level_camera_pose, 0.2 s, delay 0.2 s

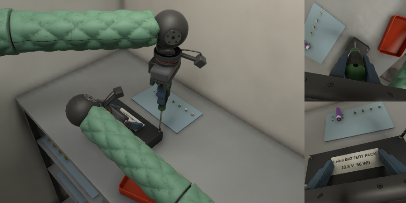R -59 642 633, 53 65 54, 72 0 -70, 100. L 51 501 582, 0 100 0, -39 0 -92, 32. Base. Camera 698, 2 67 74, 100 -4 0
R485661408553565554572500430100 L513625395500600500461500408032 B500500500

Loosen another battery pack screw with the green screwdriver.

R485662408552566554572500430100 L512626395500600500404500474000
